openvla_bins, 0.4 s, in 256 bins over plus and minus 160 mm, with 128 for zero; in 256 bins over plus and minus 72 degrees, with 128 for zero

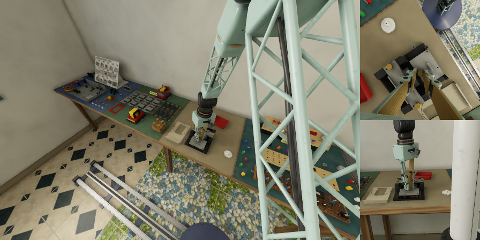R 145 125 880, 0 70 72, -94 24 -23, 24. Camera 782, 0 -69 -72

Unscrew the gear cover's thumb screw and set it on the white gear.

128 128 129 128 130 130 14
